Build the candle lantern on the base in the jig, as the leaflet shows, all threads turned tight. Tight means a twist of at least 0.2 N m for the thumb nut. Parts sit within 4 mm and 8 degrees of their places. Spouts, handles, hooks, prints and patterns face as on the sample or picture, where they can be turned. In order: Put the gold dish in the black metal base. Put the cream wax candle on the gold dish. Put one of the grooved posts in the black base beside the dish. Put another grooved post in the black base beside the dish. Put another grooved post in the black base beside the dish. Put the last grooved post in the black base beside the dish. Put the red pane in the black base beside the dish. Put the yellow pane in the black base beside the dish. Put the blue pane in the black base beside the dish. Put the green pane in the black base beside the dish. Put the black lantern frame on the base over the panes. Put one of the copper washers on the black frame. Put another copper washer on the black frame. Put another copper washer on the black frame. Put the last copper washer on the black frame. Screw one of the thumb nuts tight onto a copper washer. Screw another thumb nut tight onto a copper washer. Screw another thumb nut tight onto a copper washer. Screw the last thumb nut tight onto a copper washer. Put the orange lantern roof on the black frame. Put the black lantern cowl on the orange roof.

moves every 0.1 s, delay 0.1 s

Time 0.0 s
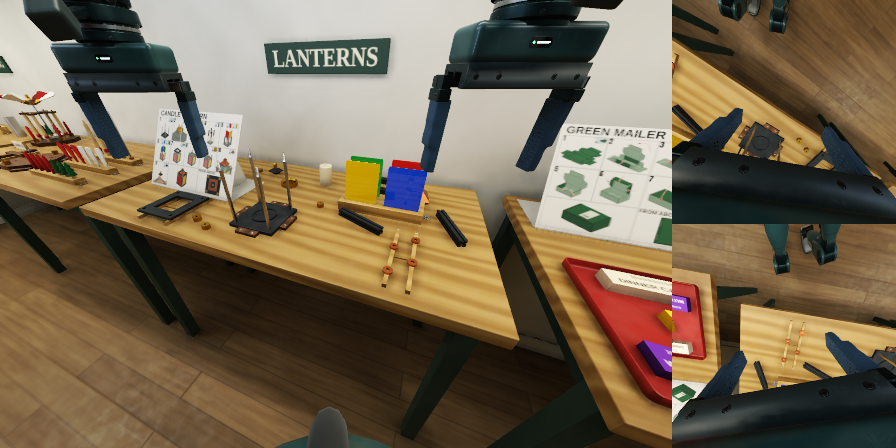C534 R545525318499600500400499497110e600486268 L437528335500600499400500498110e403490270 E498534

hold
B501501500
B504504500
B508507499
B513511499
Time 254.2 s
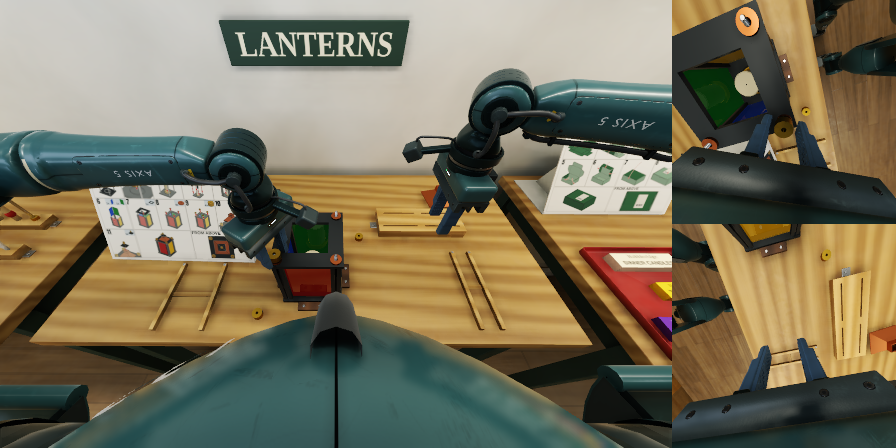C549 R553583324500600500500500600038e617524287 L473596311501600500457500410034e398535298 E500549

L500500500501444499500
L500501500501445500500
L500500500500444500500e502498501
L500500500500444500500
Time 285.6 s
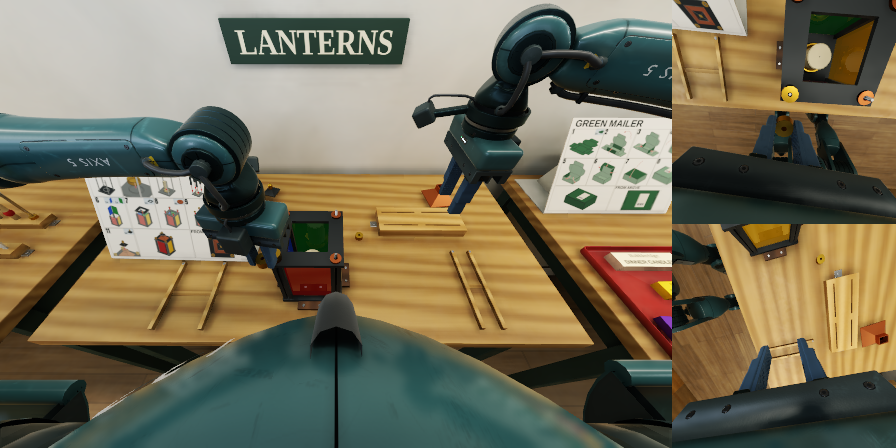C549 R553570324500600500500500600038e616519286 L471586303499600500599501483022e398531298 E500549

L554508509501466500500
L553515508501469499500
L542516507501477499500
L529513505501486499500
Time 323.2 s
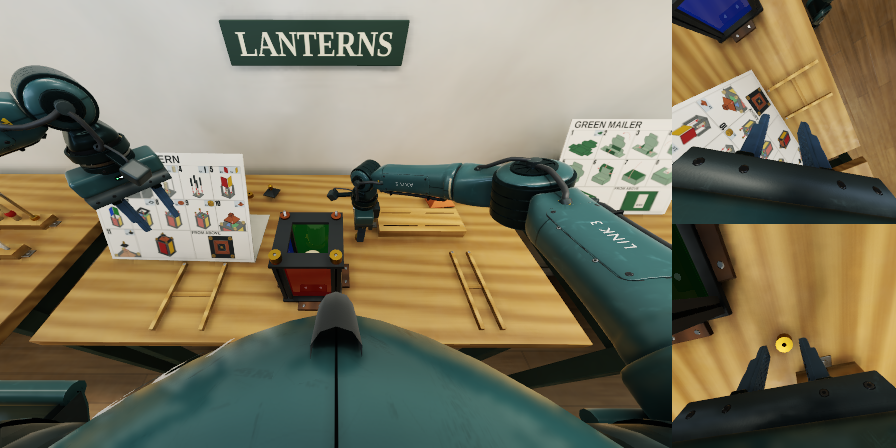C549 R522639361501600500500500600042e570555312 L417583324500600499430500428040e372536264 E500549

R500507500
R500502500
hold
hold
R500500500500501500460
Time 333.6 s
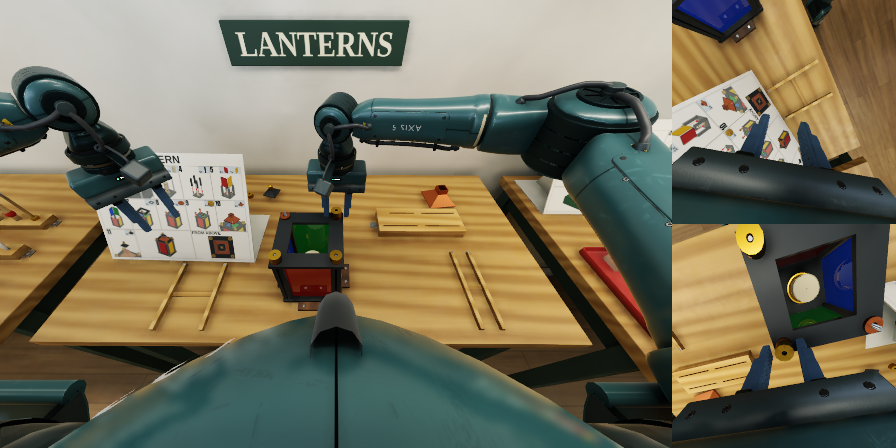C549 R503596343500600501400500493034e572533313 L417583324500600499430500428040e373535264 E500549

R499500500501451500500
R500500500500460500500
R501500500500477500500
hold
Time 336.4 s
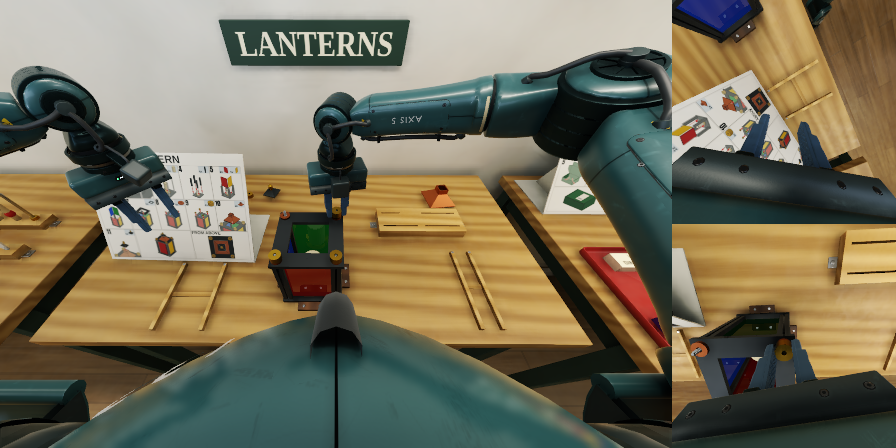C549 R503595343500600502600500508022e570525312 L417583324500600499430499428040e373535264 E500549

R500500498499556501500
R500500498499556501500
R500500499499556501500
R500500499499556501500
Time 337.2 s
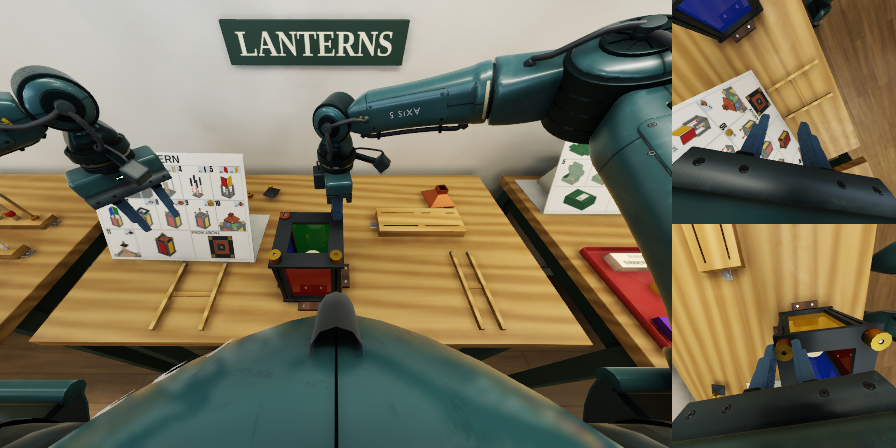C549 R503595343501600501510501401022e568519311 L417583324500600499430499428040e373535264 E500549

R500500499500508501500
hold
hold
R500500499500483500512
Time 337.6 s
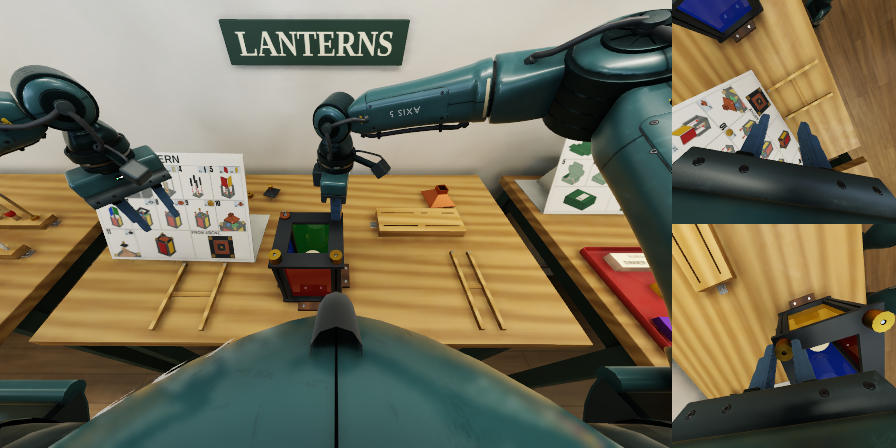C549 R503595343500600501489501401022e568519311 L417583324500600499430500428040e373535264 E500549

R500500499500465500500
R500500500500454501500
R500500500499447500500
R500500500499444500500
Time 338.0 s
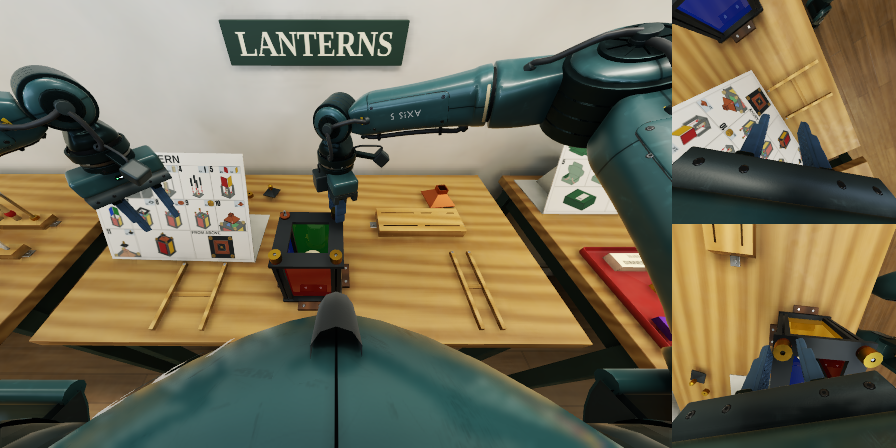C549 R503595343500600501542501409034e568521312 L417582324500600499430500428040e373535264 E500549

R499500500500444500500
R500500501501444500500
R500500500500444500500e500503501
R500500500500444500500
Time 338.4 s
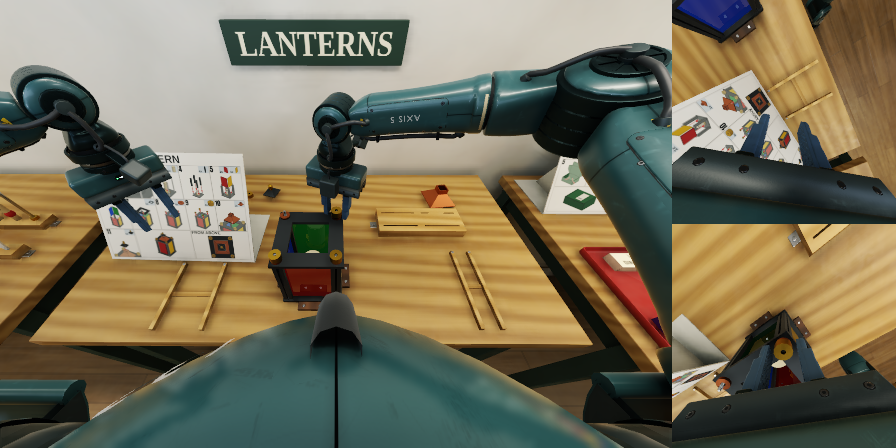C549 R503596343501600501596500472034e569524312 L417583324500600499430500428040e373535264 E500549

R500500500500444500500
R500500500500444500500
R500500501500444500500
R500500500500444499500
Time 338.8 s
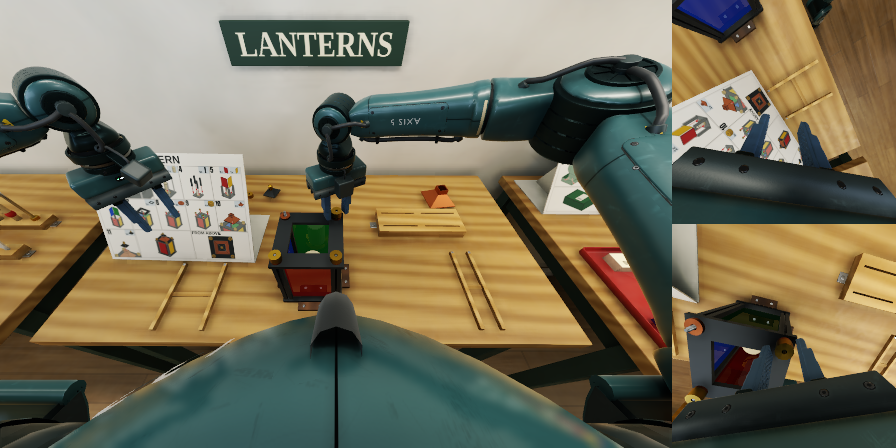C549 R503596343501600501585499553034e570527313 L417583324500600499430500428040e373535264 E500549

R500500500500444499500
R500500500500444500500
R500500500500444500500e501501500
R500500500500444500500
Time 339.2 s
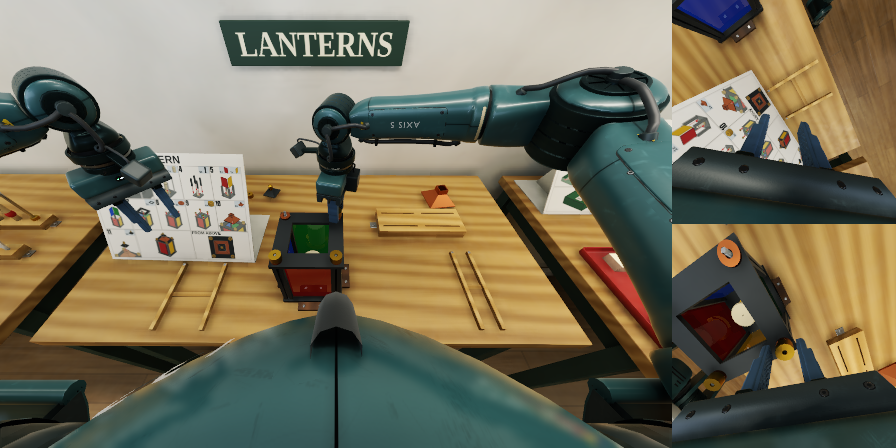C549 R503596343501600501516499599034e570529313 L417583324500600499430500428040e373535264 E500549

R500500500500444500500
R500500500500444500500
R500500500500444499500
R500500500500444499500
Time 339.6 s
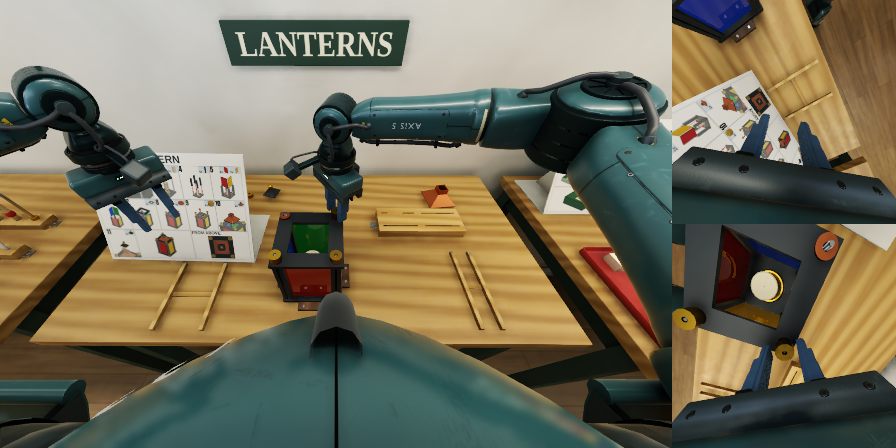C549 R503596343500600502445499583034e571530313 L417583324500600499430500428040e373535264 E500549

R499500500500444500500
R500500500500444500500
R500500500500444499500e500501500
R500501500500444499500
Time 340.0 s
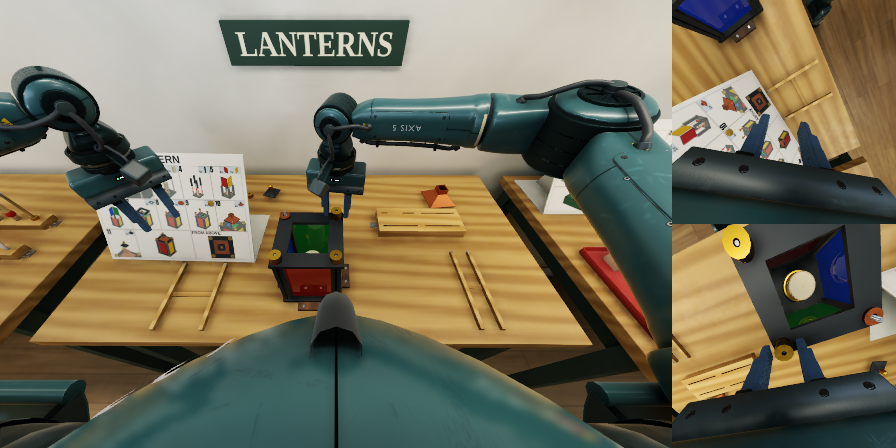C549 R503596343500600502400500503034e572532313 L417583324500600499430500428040e373535264 E500549

R500500500500445499500
R500500500499451500500
R500500500499460500500
R500500500500477500500
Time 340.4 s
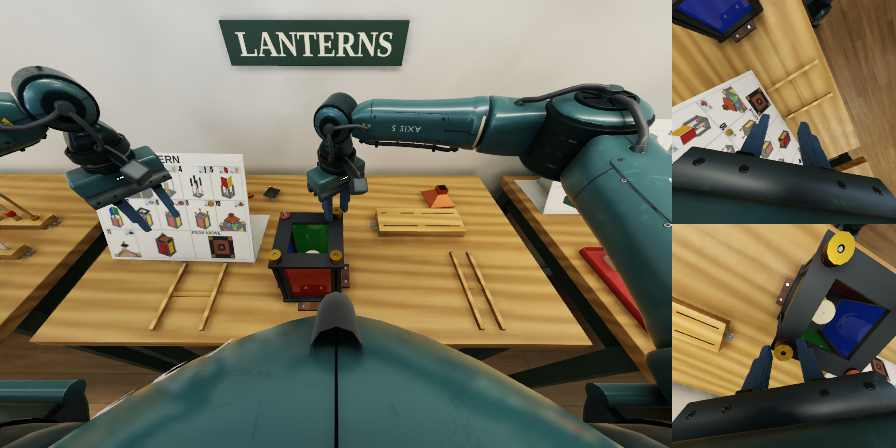C549 R503596343500600501426500432034e572533313 L417583324500600499430500428040e373535264 E500549

hold
R500500500500499500500
hold
hold
R500500500500517500466
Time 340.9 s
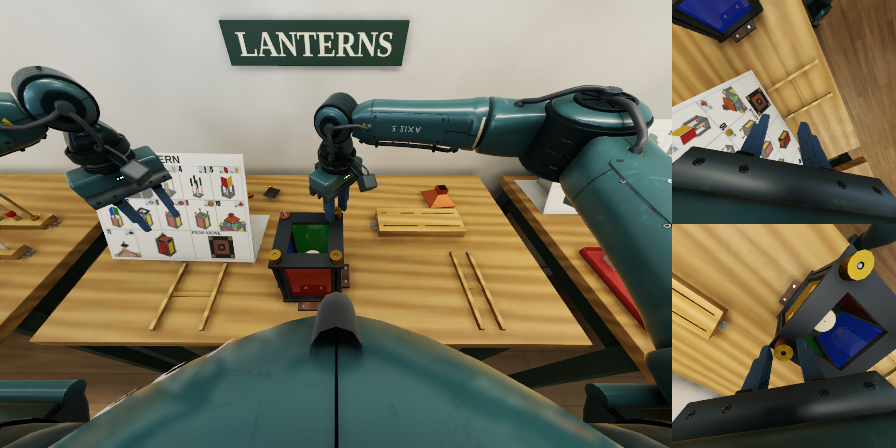C549 R503596343500600501436500423034e572533313 L417583324500600499430500428040e373535264 E500549

R500500500500534500500
R500500500500546500500e498494500
R500500500500552500500
R500500500500555500500
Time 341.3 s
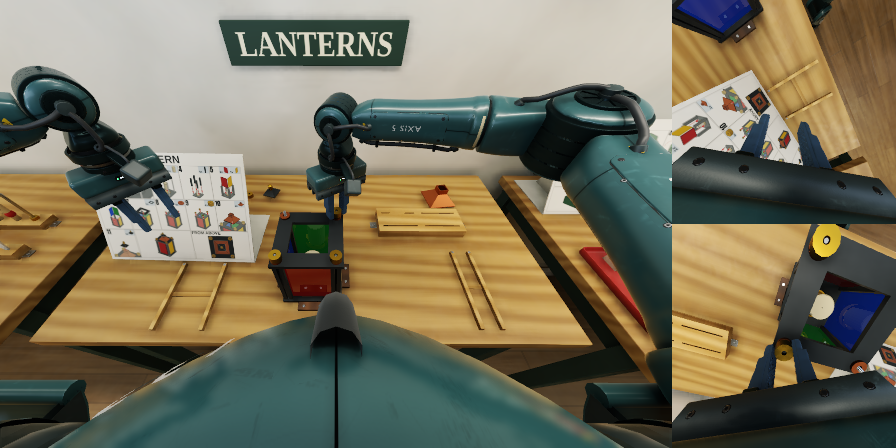C549 R503596343500600501409500458023e571532313 L417583324500600499430499428040e372535264 E500549

R500500500499556500500
R500500500499556500500
R500500500500556500500
R500500500500556500500
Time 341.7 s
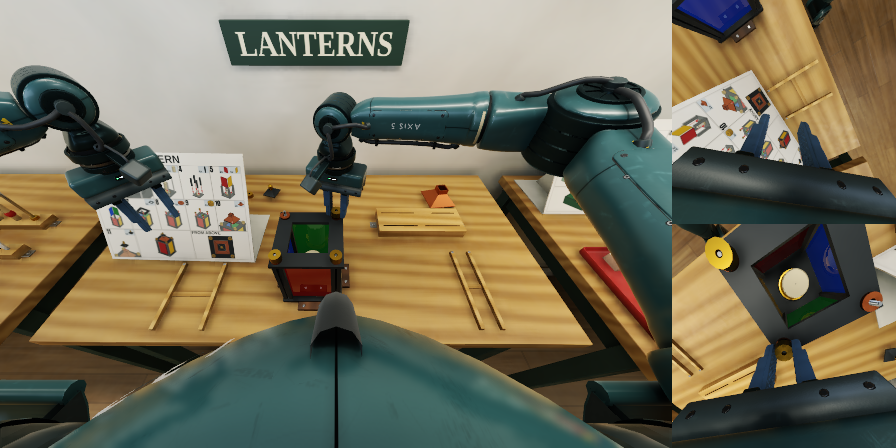C549 R503596343500600501408500539022e571531313 L417583324500600499430500428040e373535264 E500549

R500500500500556501500
R500500499500556501500e501493499
R500500499499557501500
R500500499499556501500
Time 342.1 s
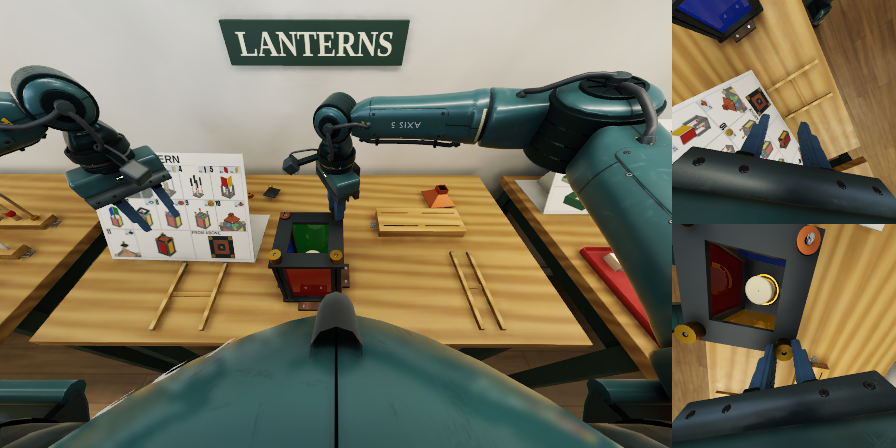C549 R503596343500600501469499595022e571529313 L417583324500600499430500428040e373535264 E500549

R500500499500556501500
R500500499500556500500
R500500499499556501500
R500500499499556501500
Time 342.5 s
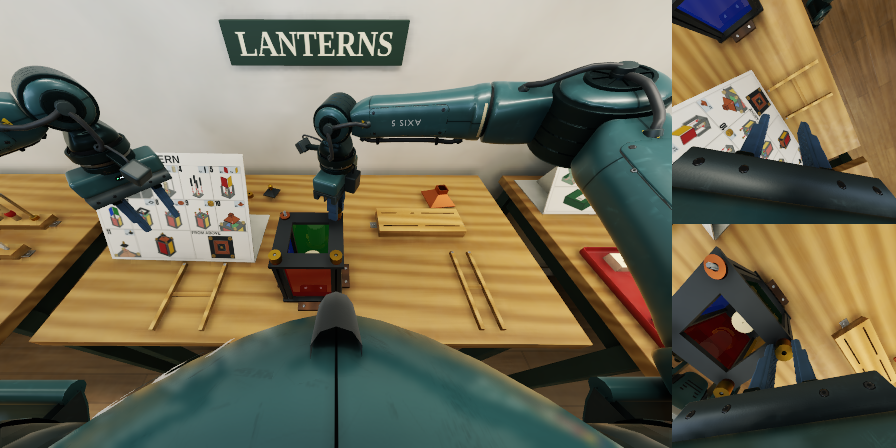C549 R503596343500600501551499586022e570528312 L417583324500600499430499428040e373535264 E500549

R500500499499556501500
R500500499499556501500
R500500499499556501500e499493499
R500500499499556501500
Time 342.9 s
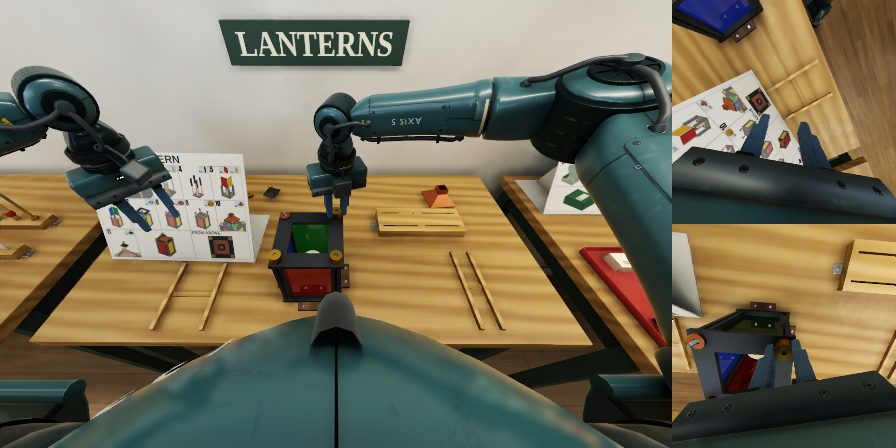C549 R503596343500600501598500519022e570526312 L417583324500600499430500428040e373535264 E500549

R500500499499556501500
R500500499500556501500
R500500499500556501500
R500500499500556501500
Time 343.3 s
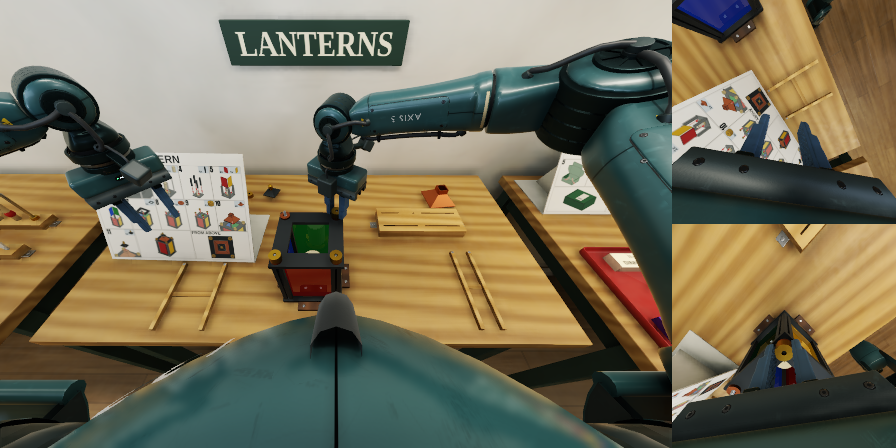C549 R503596343500600501579501439022e569523312 L417583324500600499430499428040e373535264 E500549

R500500499500555501500
R500500499500549501500
R500500499500540501500e499492498
R500500499500523501500
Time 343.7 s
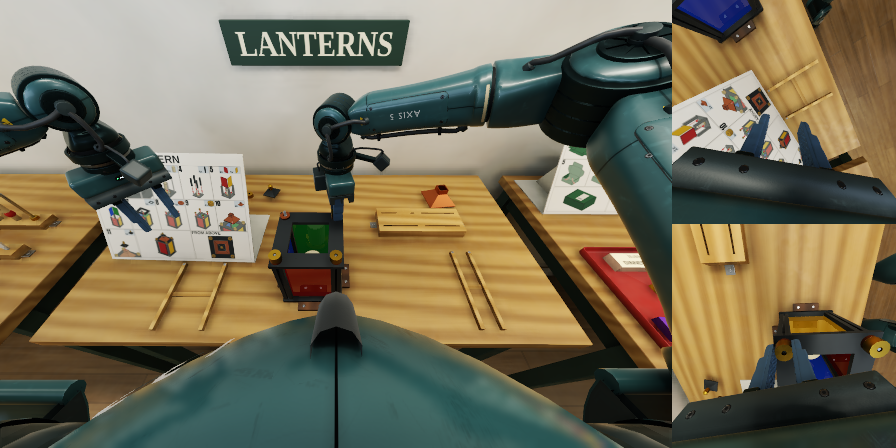C549 R503596343500600501510501401022e568520311 L417583324500600499430500428040e373535264 E500549

R500500499500508501500
hold
hold
R500500499500483500512
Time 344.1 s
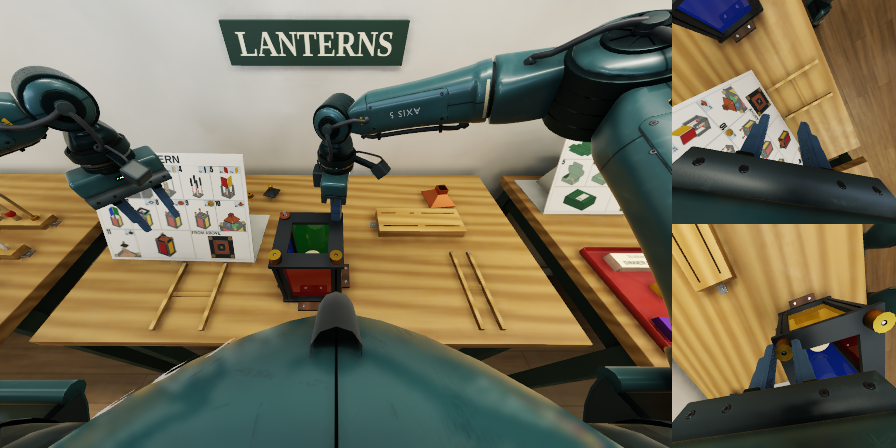C549 R503596343500600501489501401022e568519311 L417583324500600499430500428040e373535264 E500549

R500500499500465500500
R500500500500453501500
R500500501500447501500
R500500500500445500500
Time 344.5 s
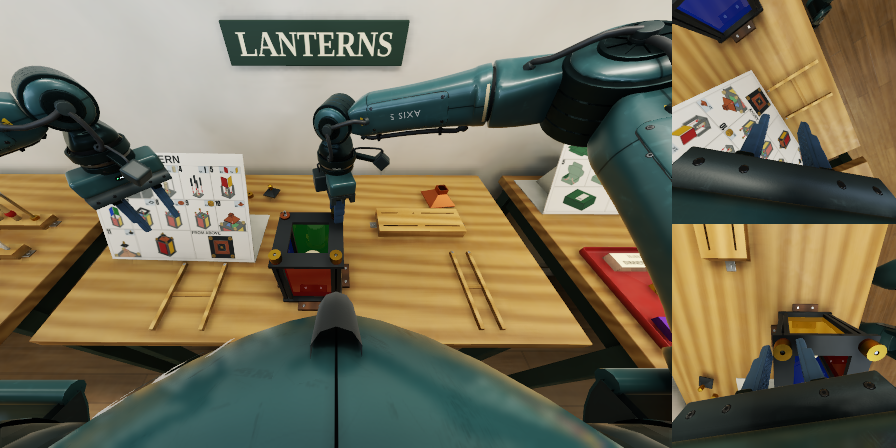C549 R503596343500600501533501406034e569521312 L417583324500600499430500428040e373535264 E500549

R500500500500444499500
R500500500500444500500
R500500500500444500500
R500500500500444500500e501502500
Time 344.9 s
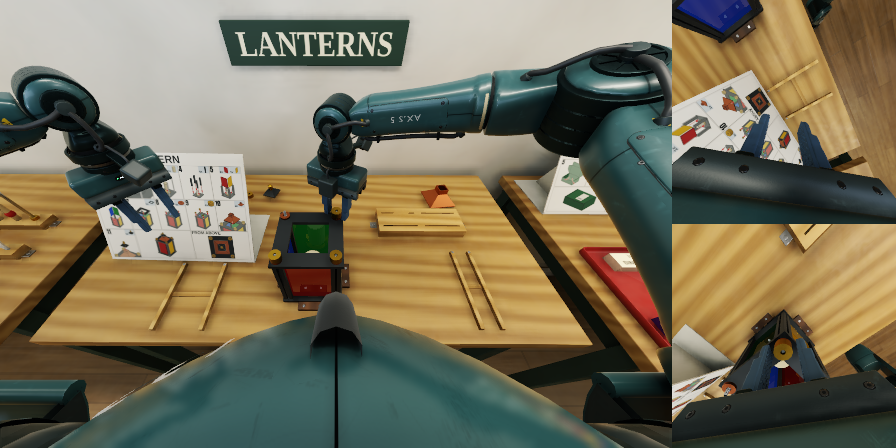C549 R503596342500600500592500462034e570525312 L417583324500600499430500428040e373535264 E500549

R500500500500444500500
R499500500500444500500
R500500500500444500500
R500500501501444500500
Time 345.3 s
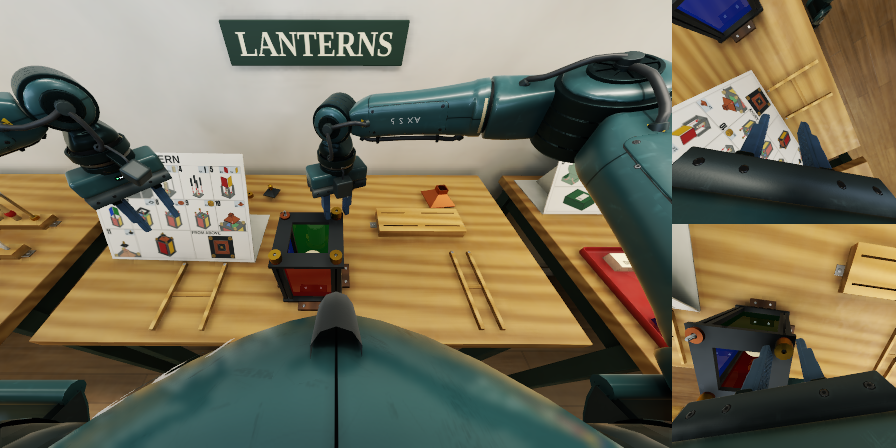C549 R503596342500600500594500534034e570526313 L417583324500600499430500428040e373535264 E500549

R500500500500444500500
R500500500500444499500
R500500501500444500500
R500500500500444500500e501501500
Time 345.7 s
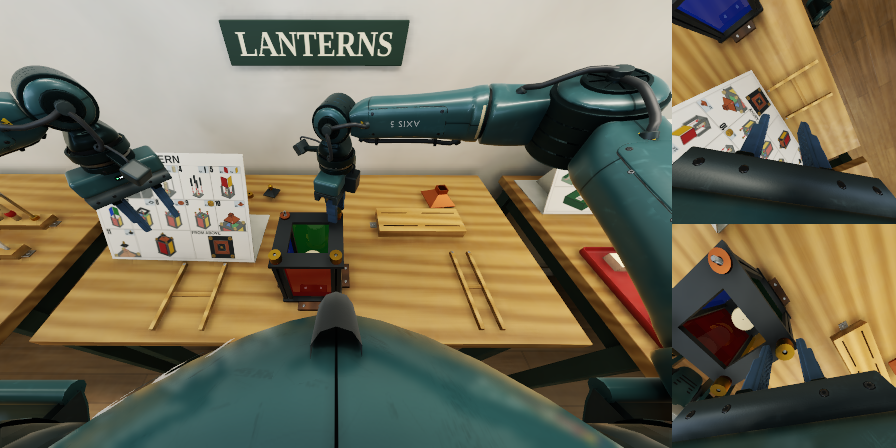C549 R503596343501600501526499597034e570529313 L417583324500600499430500428040e373535264 E500549

R501500500500444500500
R500500500500444500500
R500501500500444499500
R500500500500444499500
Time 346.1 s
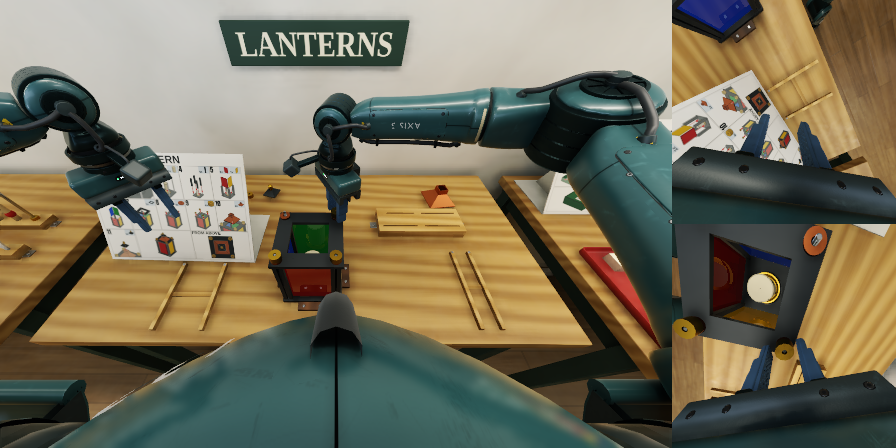C549 R503596343500600501445499583034e571530313 L417583324500600499430500428040e373535264 E500549

R499499500500443500500
R500500500500444500500
R500501500500444500500e500499500
R500500500500444500500
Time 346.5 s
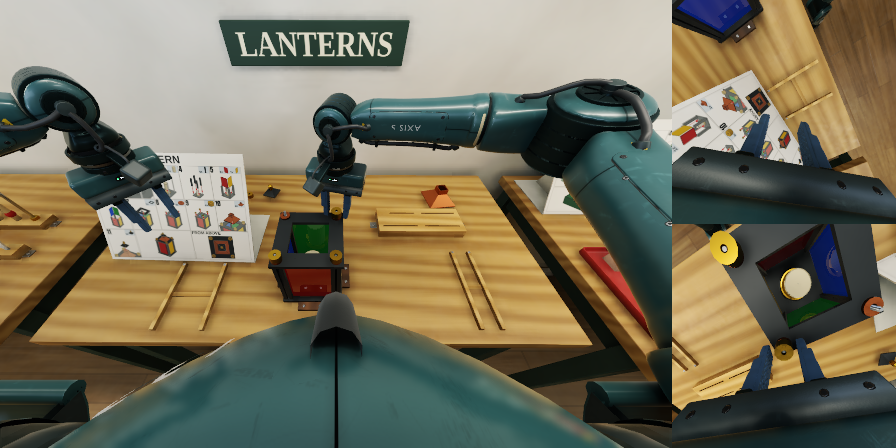C549 R503596343500600502401500514034e571532313 L417583324500600499430500428040e373535264 E500549

R500500500500445499500
R500500500500451499500
R499500500500460500500
R500500500500477500500
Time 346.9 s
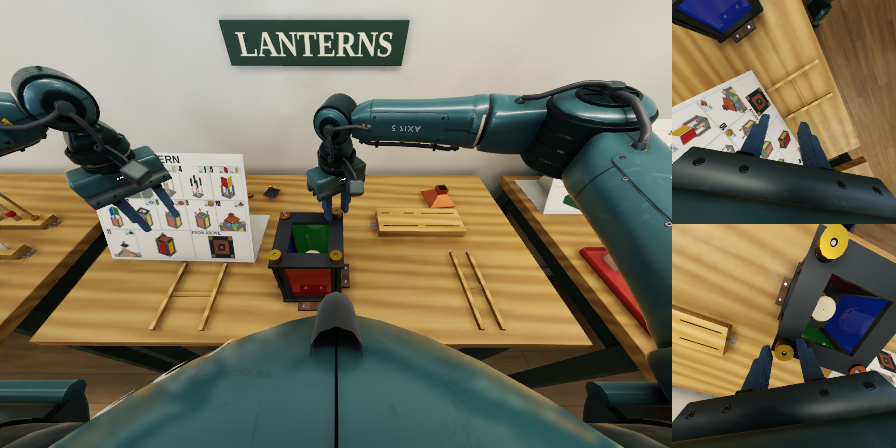C549 R503596343500600501422501438034e571532313 L417583324500600499430500428040e373535264 E500549

R500500500500492500500
R500500500
hold
R500500500500503500466
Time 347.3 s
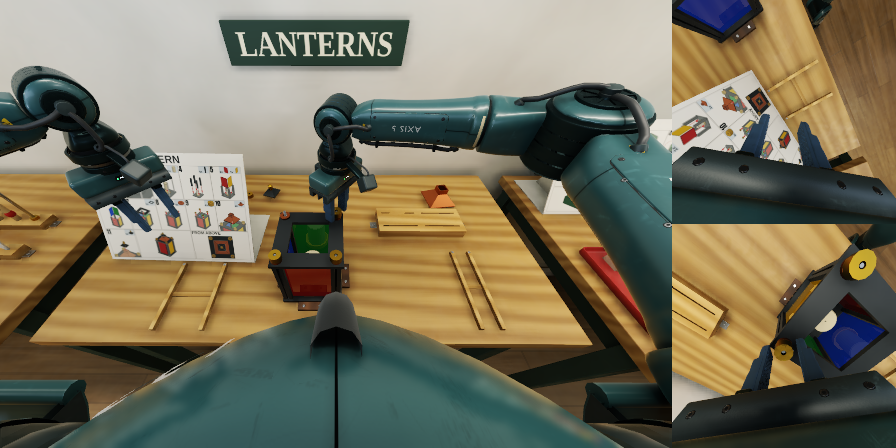C549 R503596343500600501436501423034e572533313 L417583324500600499430500428040e373535264 E500549

R500500500500517500500
R500500500500532500500
R500500499500545500500
R500500500500553500500
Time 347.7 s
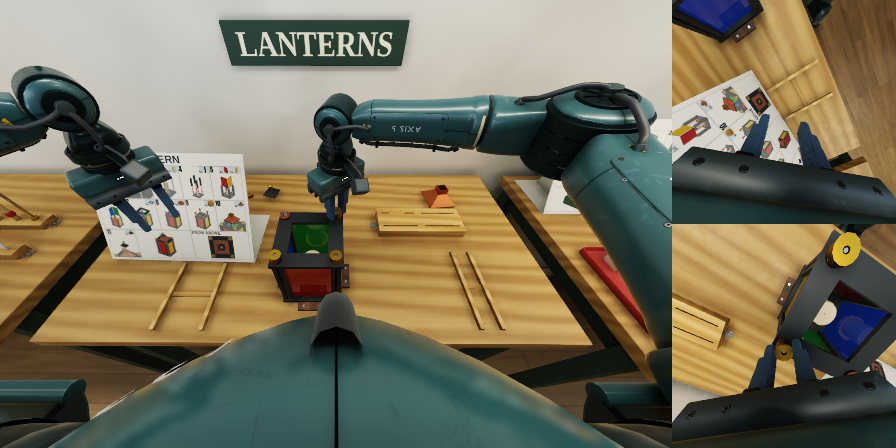C549 R503596343500600501419501441023e571533313 L417583324500600499430500428040e373535264 E500549

R500500500500555501500
R500500500500556501500
R500500499500556501500e499496500
R500500499500556501500
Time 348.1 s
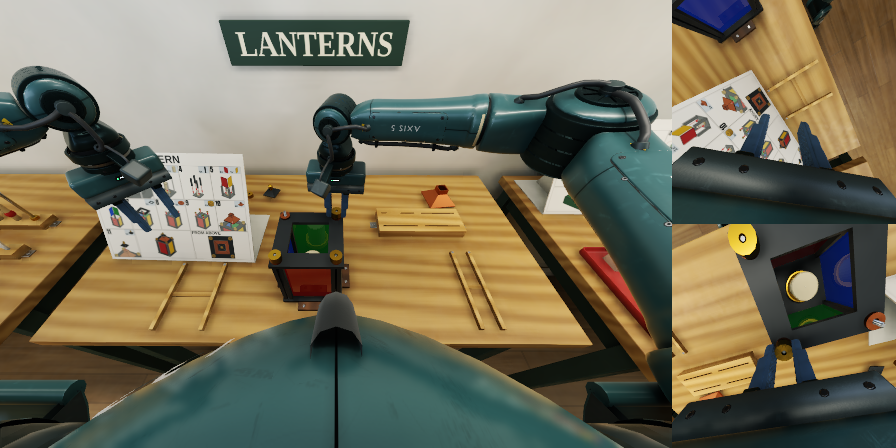C549 R503596343501600501402500519022e571532313 L417583324500600499430500428040e373535264 E500549

R500500499500556501500
R500500499500556501500
R500500499500556501500
R500500499500556501500e501494499
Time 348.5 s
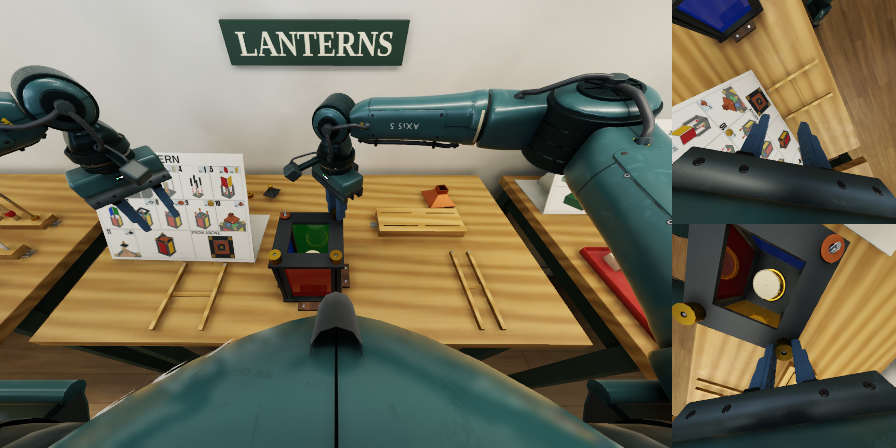C549 R503596343501600501449500586022e571530313 L417583324500600499430500428040e373535264 E500549

R500500499500556501500
R500500499501556501500
R500500499501556501500
R500500499500556501500
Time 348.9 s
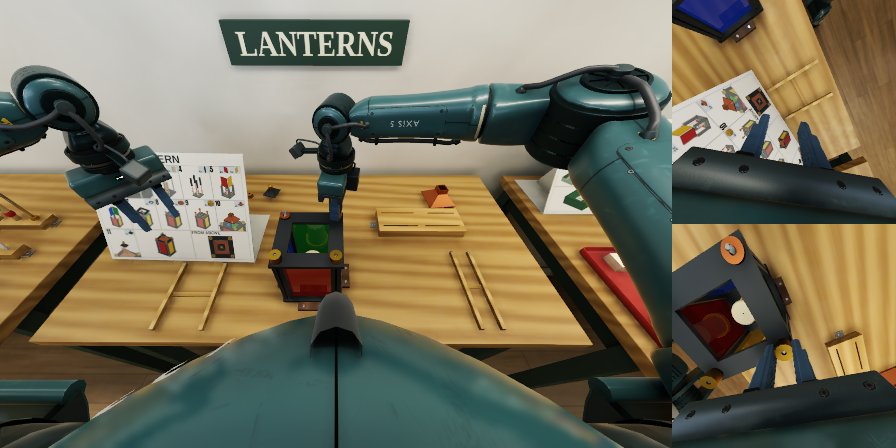C549 R503596343501600501531499595022e570528313 L417583324500600499430500428040e373535264 E500549

R500500499500556501500
R500500499500556501500
R500500499500556501500e499492499
R500500499500556501500
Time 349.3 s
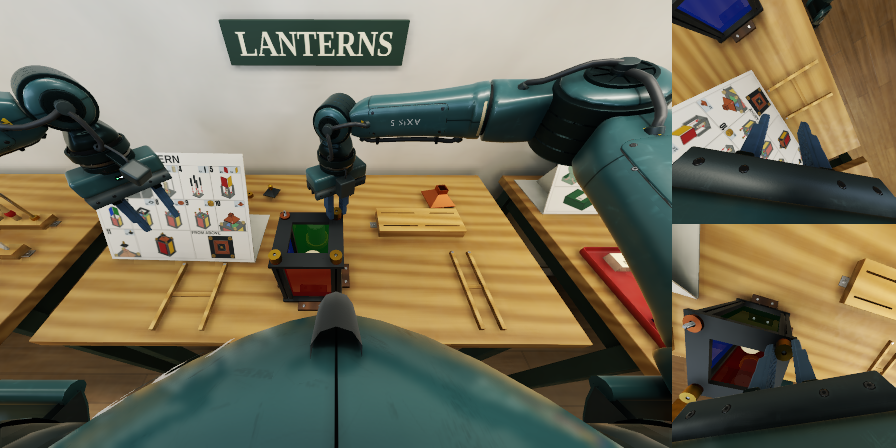C549 R503596343500600501592499539022e570527312 L417583324500600499430500428040e373535264 E500549

R500500499500556501500
R500500499500556501500
R500500499500556501500
R500500499500556501500
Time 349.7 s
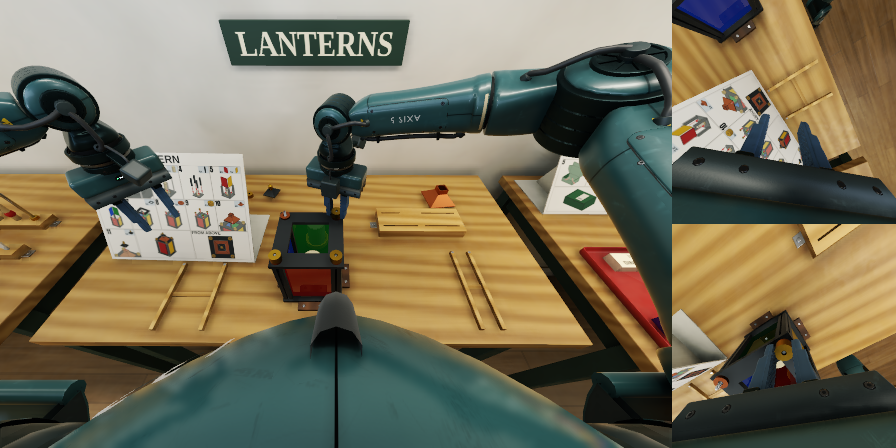C549 R503596343500600501594500466022e569524312 L417583324500600499430500428040e373535264 E500549

R500500499500556501500
R500500499501555501500
R500500499501549501500
R500500499500540501500
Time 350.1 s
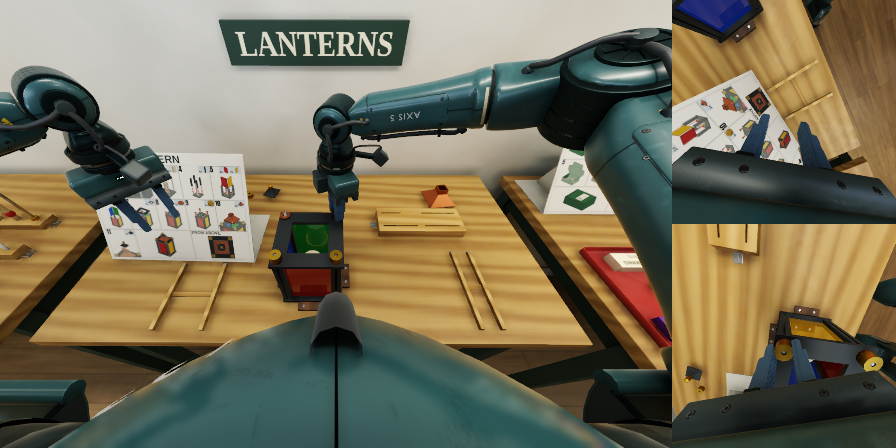C549 R503596343500600501527501404022e568521312 L417583324500600499430499428040e373535264 E500549

R500500499500523500500
hold
hold
R500500499500484500512
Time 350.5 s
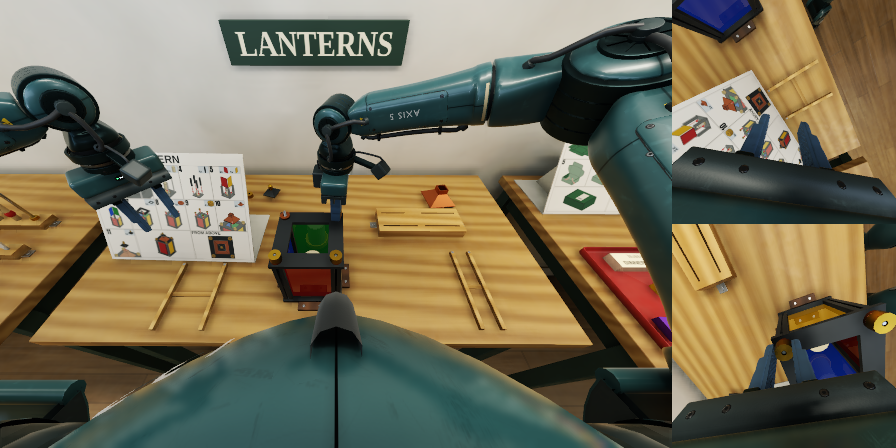C549 R503596343500600501490501401022e568520311 L417583324500600499430499428040e373535264 E500549

R500500499500466500500
R500500500501453500500
R500500500500447500500
R500500500500445500500e501504501
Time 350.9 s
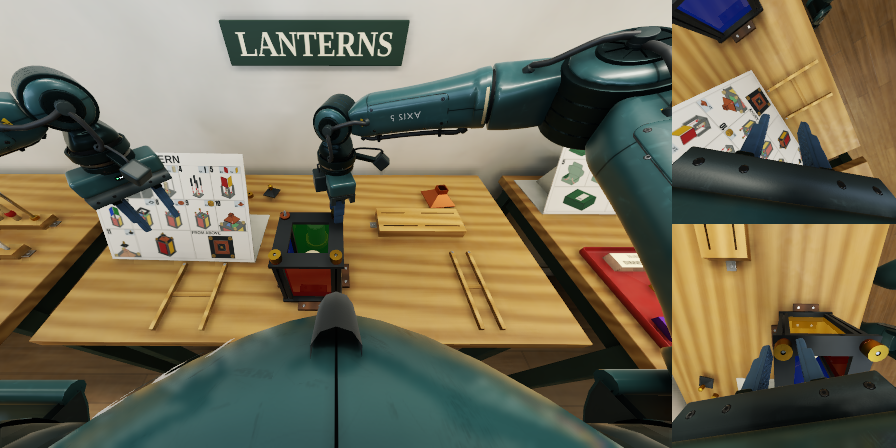C549 R503596343500600501533501406034e569522312 L417583324500600499430500428040e373535264 E500549

R500500500500444500500
R500500500500444500500
R500500500500444500500
R500500501501444500500
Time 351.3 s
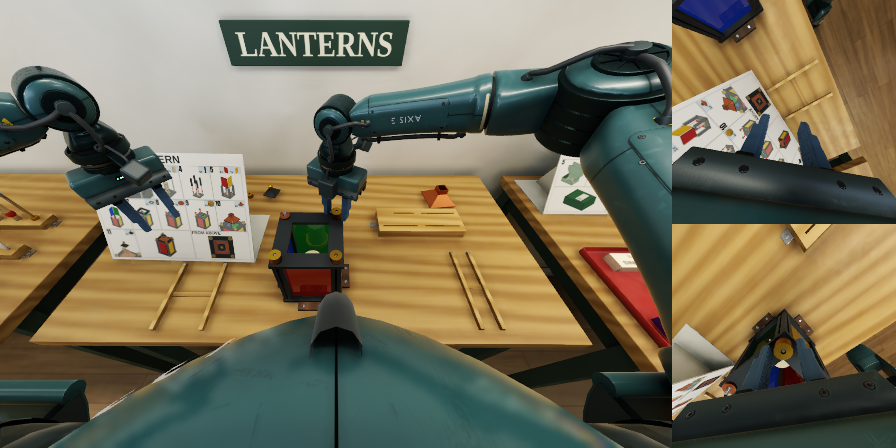C549 R503596342500600500592500462034e570524312 L417583324500600499430500428040e373535264 E500549

R500500500500444500500
R500500500500444500500
R500500500501444500500
R500500500500444500500
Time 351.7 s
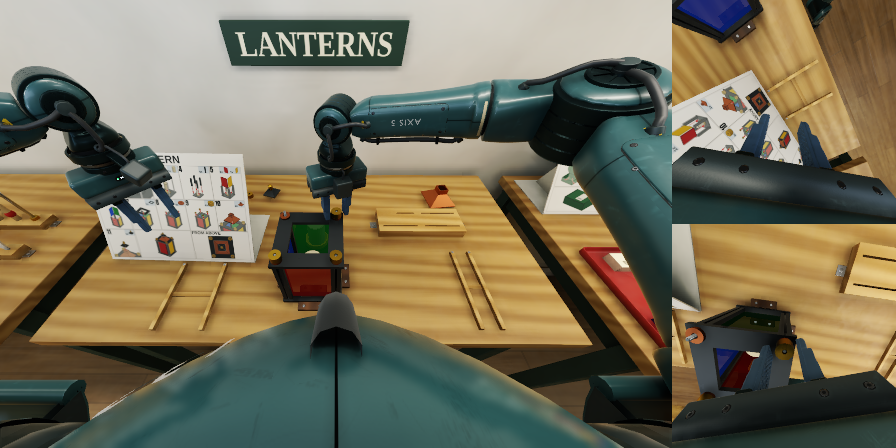C549 R503596343500600500594500535034e570527313 L417583324500600499430500428040e373535264 E500549

R500500500500444499500e499500500
R500500500500444500500
R500500500500444500500
R501500500501444500500
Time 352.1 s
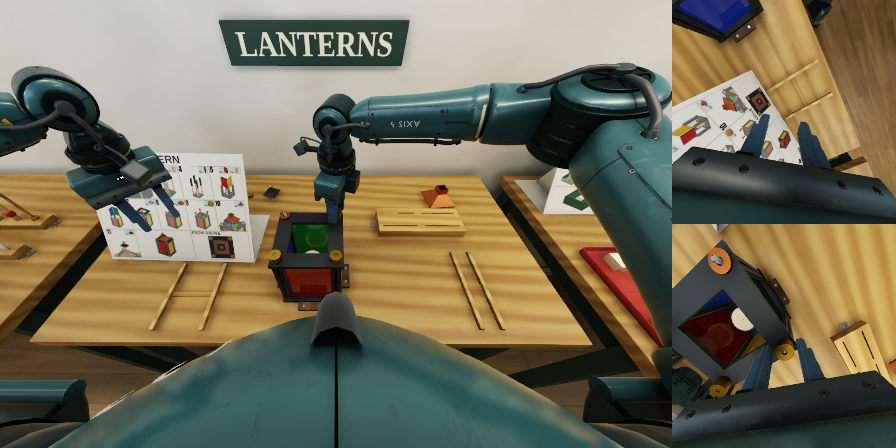C549 R503596342500600500526500597034e570528313 L417583324500600499430500428040e373535264 E500549

R500500500501444500500
R500500500500444499500
R500500500500444499500
R499500500500444500500
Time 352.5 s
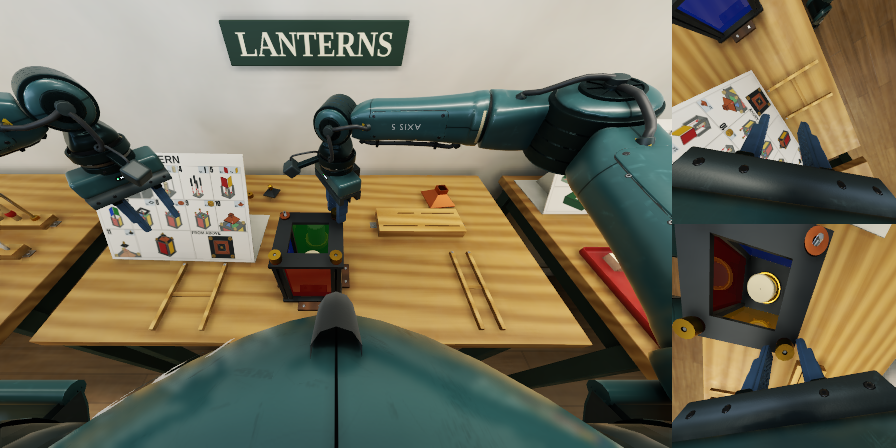C549 R503596343501600501444499583034e571531313 L417583324500600499430500428040e372535264 E500549

R500500500500444500500
R500500500500444499500e499499500
R500500500500444499500
R500500500500444500500
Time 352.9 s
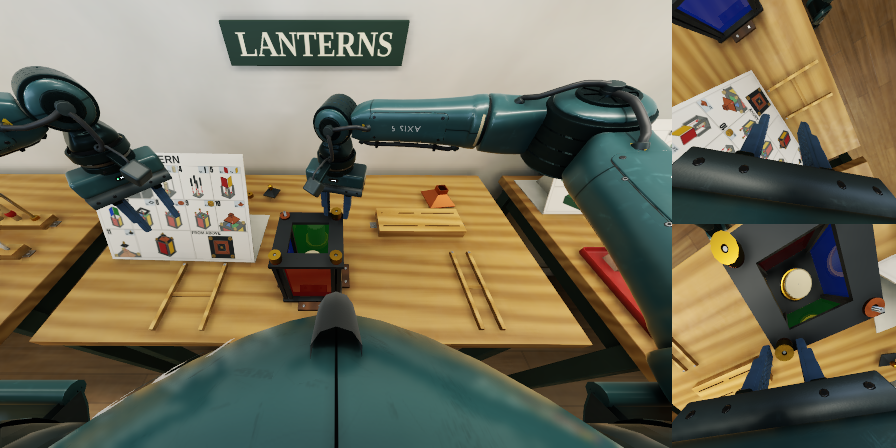C549 R503596343500600501401500513034e571532313 L417583324500600499430500428040e372535264 E500549

R500500500500445500500
R500500500500451500500
R500500500500460500500
R500500500500477500500
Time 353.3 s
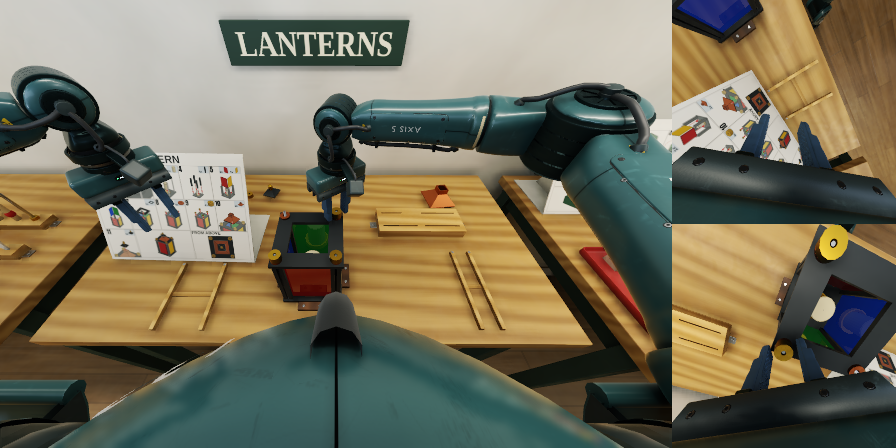C549 R503596342500600501422501437034e572533313 L417583324500600499430500428040e372535264 E500549

hold
hold
hold
R500500501500517500466
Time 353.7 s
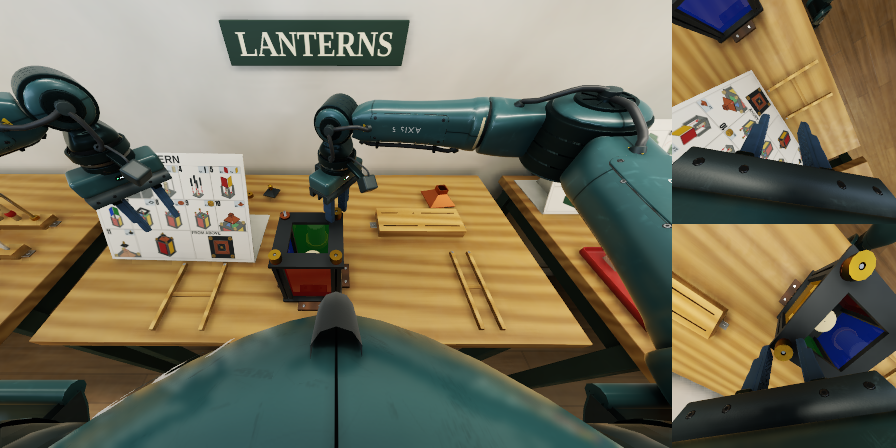C549 R503596342500600501437501423034e572533313 L417583324500600499430500428040e373535264 E500549

R500500501500535500500
R500500500500547500500
R500500499500554500500e498494500
R500500499500557500500
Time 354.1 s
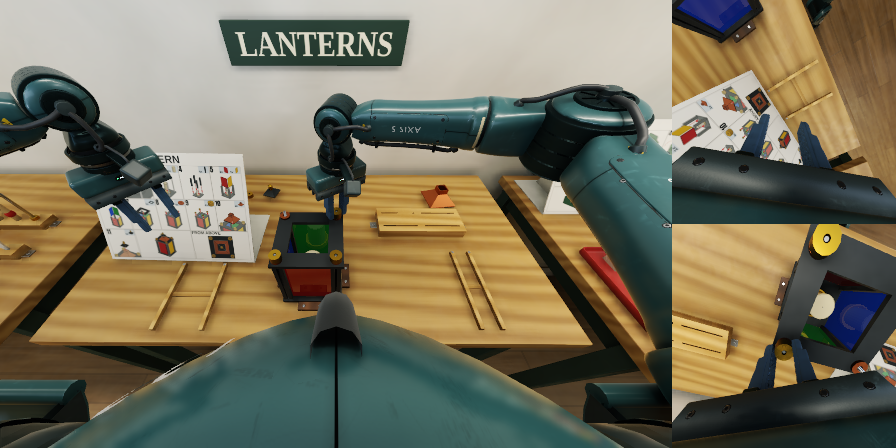C549 R503596343500600501414501449023e572533313 L417583324500600499430500428040e373535264 E500549

R500500499499557500500
R500500499499557501500
R500500499499557501500
R500500499499557501500
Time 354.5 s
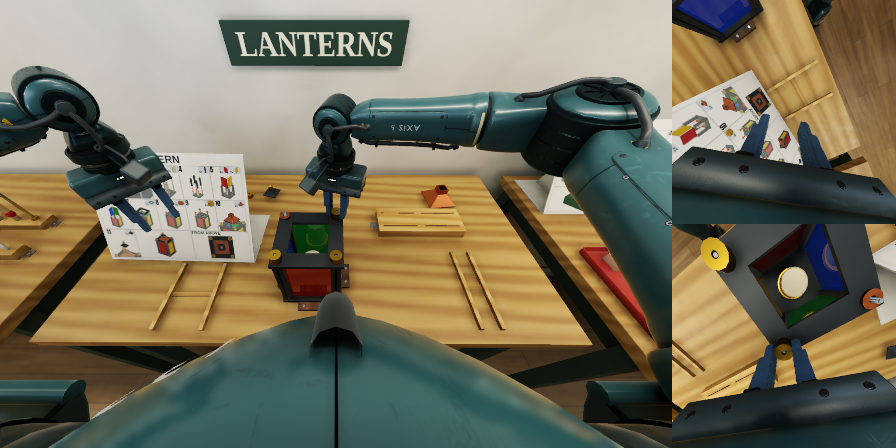C549 R503596343501600501409500542022e571531313 L417583324500600499430500428040e373535264 E500549

R500500499500558501500
R500500499500558501500
R500500499500558501500e501494499
R500500499500557501500
